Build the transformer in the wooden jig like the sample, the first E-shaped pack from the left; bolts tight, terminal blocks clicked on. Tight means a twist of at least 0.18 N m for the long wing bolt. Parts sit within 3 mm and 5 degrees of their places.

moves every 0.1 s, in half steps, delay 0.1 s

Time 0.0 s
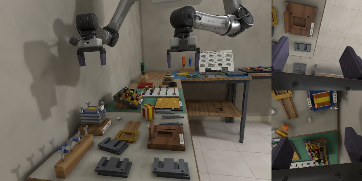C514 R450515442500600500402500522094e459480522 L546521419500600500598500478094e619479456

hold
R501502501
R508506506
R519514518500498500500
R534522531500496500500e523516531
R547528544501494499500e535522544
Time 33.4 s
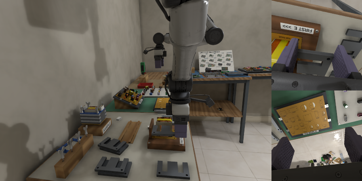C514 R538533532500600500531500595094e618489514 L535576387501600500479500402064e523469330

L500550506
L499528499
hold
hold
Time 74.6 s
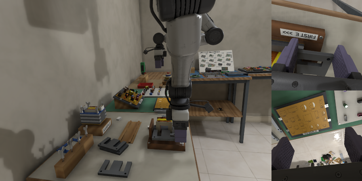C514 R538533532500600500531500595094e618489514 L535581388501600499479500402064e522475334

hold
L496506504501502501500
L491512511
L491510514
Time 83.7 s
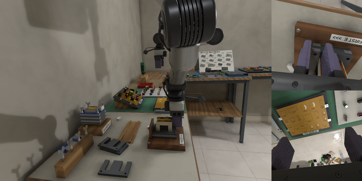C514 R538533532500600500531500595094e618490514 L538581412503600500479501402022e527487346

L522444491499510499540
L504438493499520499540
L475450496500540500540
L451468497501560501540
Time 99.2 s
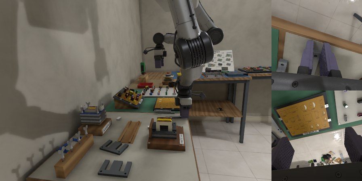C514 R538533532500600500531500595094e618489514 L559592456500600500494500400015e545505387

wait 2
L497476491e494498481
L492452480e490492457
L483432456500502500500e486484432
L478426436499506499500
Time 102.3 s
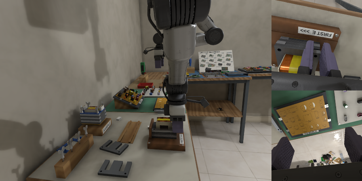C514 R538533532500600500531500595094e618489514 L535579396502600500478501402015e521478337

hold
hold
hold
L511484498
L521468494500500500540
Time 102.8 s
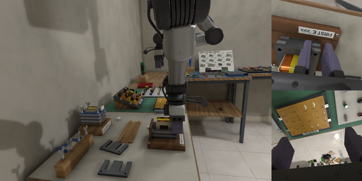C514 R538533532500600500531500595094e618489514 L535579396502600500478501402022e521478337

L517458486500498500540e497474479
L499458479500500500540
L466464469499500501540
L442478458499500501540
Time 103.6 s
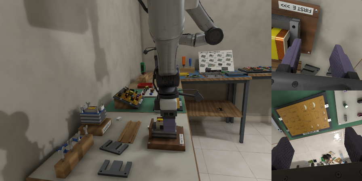C514 R538533532500600500531500595094e618489514 L525569386502600500479500402054e512465328

L411526446
L411526446500500503500
L414524446
L420522449
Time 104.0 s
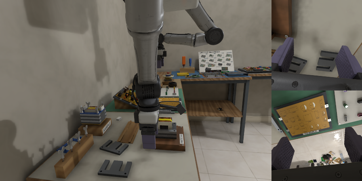C514 R538533532500600500531500595094e618489514 L505575373501600500479500402078e505461327

L432518456e467494506
L449514468500498500500
L474508483
L492502494
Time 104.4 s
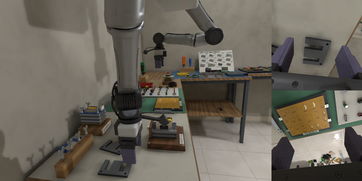C514 R538533532500600500531500595094e618490514 L491579364500600500480500402078e498460328

L500500500
hold
hold
hold
L501500501
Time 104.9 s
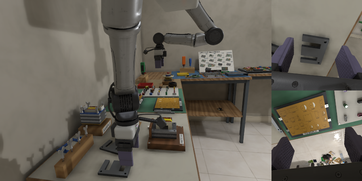C514 R538533532500600500531500595094e618490514 L490579363500600500480500402078e498460328

hold
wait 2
L500524500499500501495
L499548499
L500556503
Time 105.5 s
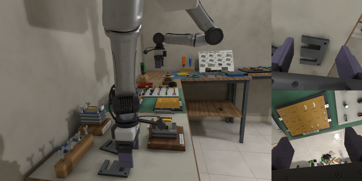C514 R538533532500600500531500595094e618490514 L490583363500600500480499402078e498461329

L497546500
L497538500
L500530500
L501518501
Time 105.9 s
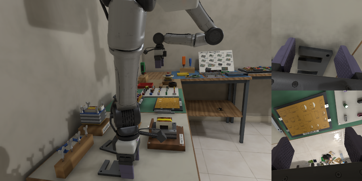C514 R538533532500600500531500595094e618490514 L489592363500600500480499402073e499469334

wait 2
L500500500500500500460
L500500500500500500460
L500500500500500500460
hold
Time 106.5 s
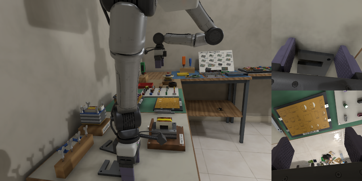C514 R538533532500600500531500595094e618490514 L489593364500600500480500402073e500471336

L500500500500500500460
L500500500501500499460
L500500500501500499490
L500500500500500500490
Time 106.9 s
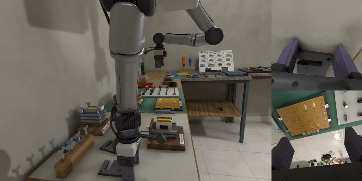C514 R538533532500600500531500595094e618490514 L489593364500600500480500402064e499471335

L500500500500500500490
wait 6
L499500499
hold
hold
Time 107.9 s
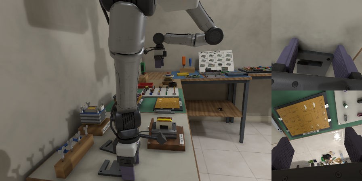C514 R538533532500600500531500595094e618490514 L489593364500600500480500402064e499471335

L506478503
L517456509
L535436517
L554426526
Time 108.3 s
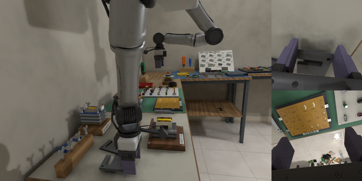C514 R538533532500600500531500595094e618490514 L491589364500600500480500402064e500468333

L571428538
L578438542500502500500e521476481
L583448545e522488488
L586452546e527496491
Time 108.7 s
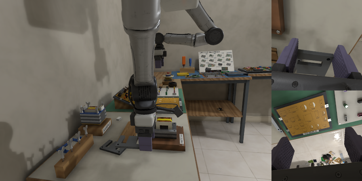C514 R538533532500600500531500595094e618490514 L506574372500600500479500402064e504460327

L589454546e533502494
L589456546
L585464544
L581480543
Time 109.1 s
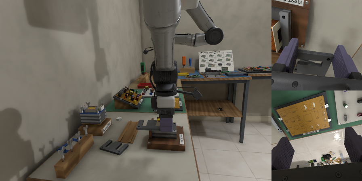C514 R538533532500600500531500595094e618490514 L524565382500600500479500402064e510460326

L560522532
L536560521
L514570509
L504556502
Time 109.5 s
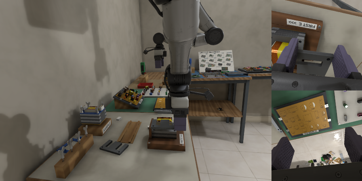C514 R538533532500600500531500595094e618490514 L535571388501600500479500402064e519468329

L499532499
hold
hold
hold
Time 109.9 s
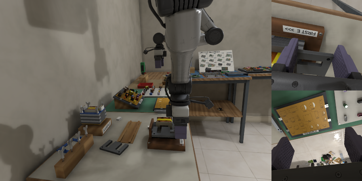C514 R538533532500600500531500595094e618490514 L535577388501600500479500402064e521472332

L496504504
L493510510500502500500
L491510514
L495504513
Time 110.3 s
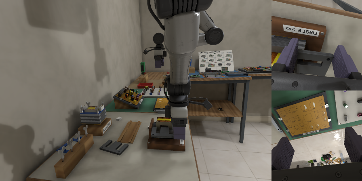C514 R538533532500600500531500595094e618490514 L534578389501600500479500402064e521473333

L499500514500500503500
L502498517
L506498530e501516513
L509498539
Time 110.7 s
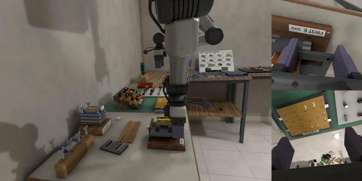C514 R538533532500600500531500595094e618490514 L534579392500600500478500402064e521475335

L508500541
L509500536
L506500527
L504500519
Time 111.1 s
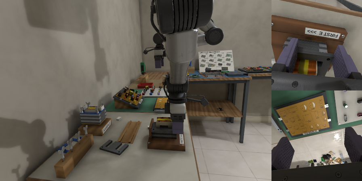C514 R538533532500600500531500595094e618490514 L536579400500600500478500402064e522480339

L501498510
hold
L500498500
hold
L500500500500500500510
L500500500500500500506
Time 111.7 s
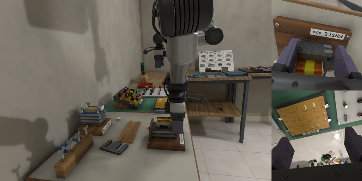C514 R538533532500600500531500595094e618490514 L536579402500600500478500402064e523481340

hold
hold
hold
hold
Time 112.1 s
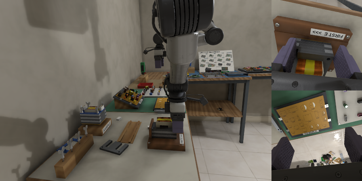C514 R538533532500600500531500595094e618490514 L536579402500600500478500402070e523481340

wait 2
L510486496
L521470497500500500482
L528466510
L527476529
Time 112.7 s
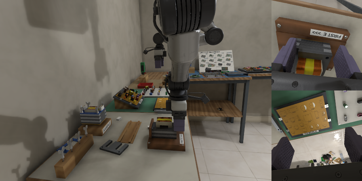C514 R538533532500600500531500595094e618490514 L538576402500600500479500402070e524480339

L519490559
L513500578e517544547
L506504595e515554563
L506506601e519554570
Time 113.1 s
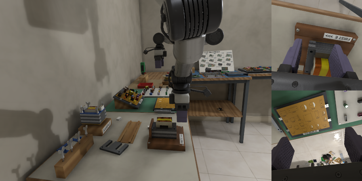C514 R538533532500600500531500595094e618490514 L542573410500600500478500402052e528485344

L509506604e521554576
L508506605e521552581
L506504606500498500500e518548584
L508504605
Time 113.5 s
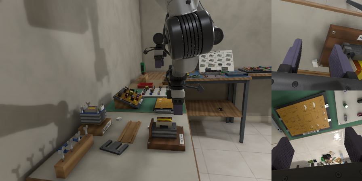C514 R538533532500600500531500595094e618490514 L544575433500600500478500402052e532496359

L508506605
L508506605
L506506604e511528594
L506504598e508522591
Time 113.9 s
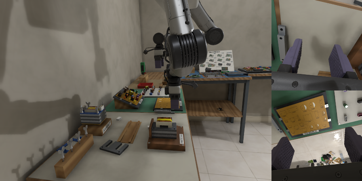C514 R538533532500600500531500595094e618489514 L545576455500600499479499402052e536504378

L506504579e507516575
L506502560e507510554
L503502530
hold
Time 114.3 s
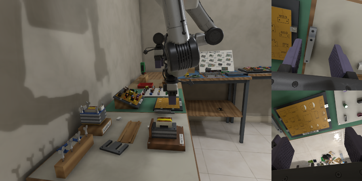C514 R538533533500600500531500595094e618490514 L546577470500600499479499402052e537507394

L500500500
hold
hold
hold
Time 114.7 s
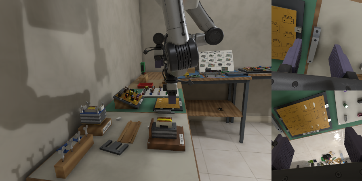C514 R538533532500600500531500595094e618490514 L546577473500600499479500402052e537508395

L497524500501502501473
L496546498
L494554500500504500500
L496548498
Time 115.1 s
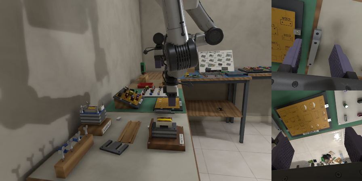C514 R538533532500600500531500595094e618490514 L546581473500600500478500402052e537508396

L497540500
L500530500
L500516500
hold
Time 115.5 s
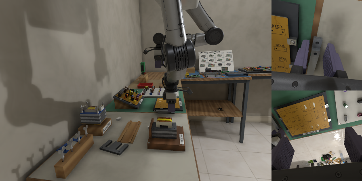C514 R538533532500600500531500595094e618490514 L545590473500600500477500403025e537508400

hold
L500500500500502500475
hold
L500500500500500500500
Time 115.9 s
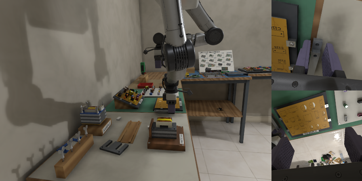C514 R538533532500600500531500595094e618490514 L545590473500600500476500403025e537508400

hold
hold
hold
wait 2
L499488490
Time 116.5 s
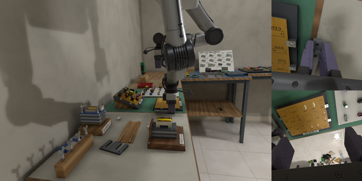C514 R538533532500600500531500595094e618490514 L545590473500600500477500403015e537508400

L498474477e493496469
L496468452e489492442
L494468429e490488422
L493468411e492482406
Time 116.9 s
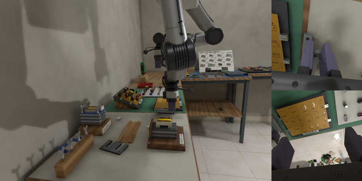C514 R538533533500600500531500595094e618489514 L545585466500600500477500403015e535507394

L492466403499498499500e489476403
L492466403e487470403
L492466403
L492466403
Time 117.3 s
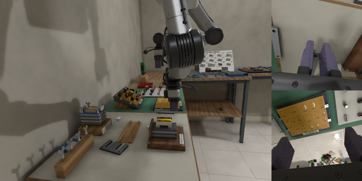C514 R538533532500600500531500595094e618489514 L543579449501600500478500403015e533503374

L492466403
L492468406501498499500
L492470409e476448421
L492480415
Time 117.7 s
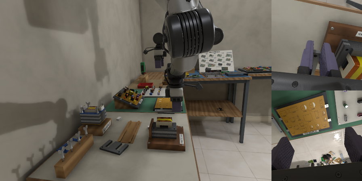C514 R538533532500600500531500595094e618489514 L542571427502600500478501402015e531493355

L491494423499500499500
L496516446
L498532472
L499526493
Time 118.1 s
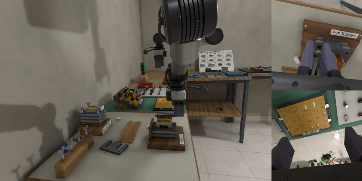C514 R538533532500600500531500595094e618489514 L541572413503600500478500402015e527485344

L500510500
hold
L500500500
L500502500
L493510498
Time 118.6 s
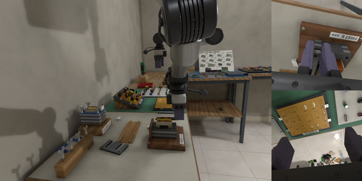C514 R538533532500600500531500595094e618489514 L541574413503600500478500402015e527485345

L487518495
L487516495
L490508495500500500510
L494502497500500500507
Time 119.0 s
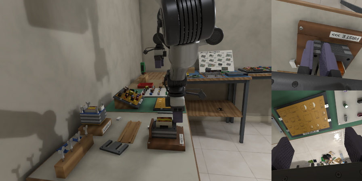C514 R538533532500600500531500595094e618489514 L539577413503600500479500402015e526486345

L496500498
hold
hold
hold
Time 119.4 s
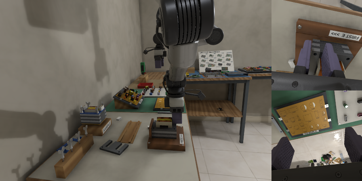C514 R538533532500600500531500595094e618489514 L538577412503600500479500402023e526486345

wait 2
L513484496
L523468495500502500540
L517460492500514500540e492484483
L497462491500530500540e472486485
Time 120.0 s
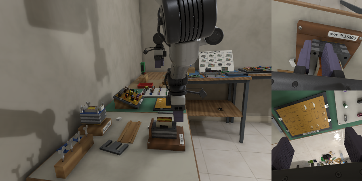C514 R538533532500600500531500595094e618489514 L540574412503600500478500402022e527484344

L465474492499550501540e449490490
L445486494500568500540e434492496
L434496496501578501540e425492502
L432500495501580501532e425490504
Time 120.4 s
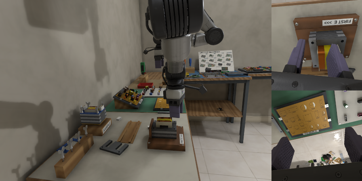C514 R538533532500600500531500595094e618489514 L535568410502600499448500415046e518482341

L434500493500580500500
L431500493500580500500
L429500495500580500500
L432500495500580500500
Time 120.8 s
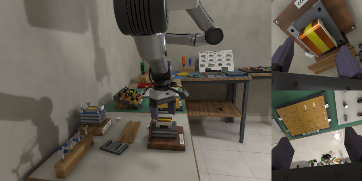C514 R538533532500600500531500595094e618489514 L521568409501600499410500457078e503479342

L434500493500580500500
L434502493500580500500
L431504493500580500500e437476512
L432506495500580500500e437476515
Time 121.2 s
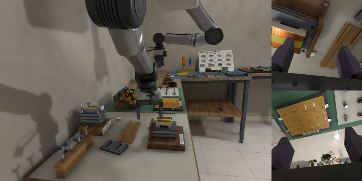C514 R538533532500600500531500595094e618489514 L509568407500600499400500505078e491475343

L432510495500580500500
L434514493500580500500
L432516495501580499500
L431516496501580499500
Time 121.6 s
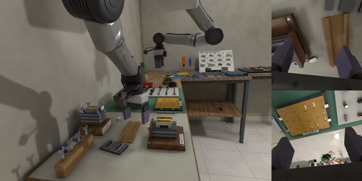C514 R538533532500600500531500595094e618489514 L494571406499600499423500564078e479471346

L432518495500580500500
L435518495500580500500
L434518493500580500500
L432518495500580500500e443478542
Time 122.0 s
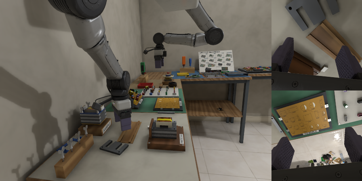C514 R538533532500600500531500595094e618489514 L481574405499600500463500593078e469467352

L432518495499582499500e447480543
L432516495499580499500e462486535
L444514495500568500500e481494521
L458512496500552500500e494500511
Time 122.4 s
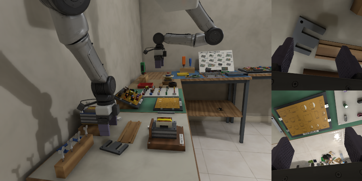C514 R538533532500600500531500595094e618490514 L467577404500600500520500598078e459463359

L476506498500530500500e500502503
hold
hold
hold
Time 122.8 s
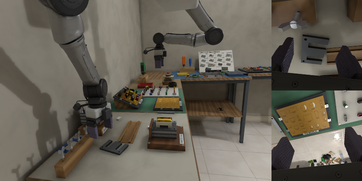C514 R538533532500600500531500595094e618490514 L460579403500600500549500587078e458463361

L503524500500498500495
L504548499
L506556500500498500500
L501548499
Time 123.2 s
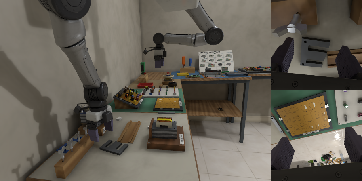C514 R538533532500600500531500595094e618490514 L460584403500600500549500587078e459466363

L499538499500498500500
L500530500500498500500
L500518500
hold
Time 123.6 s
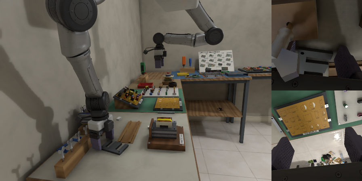C514 R538533532500600500531500595094e618490514 L460593403500600500547500588073e460472368

hold
L500500500500500500460
L500500500500500500460
L500500500500500500460
hold
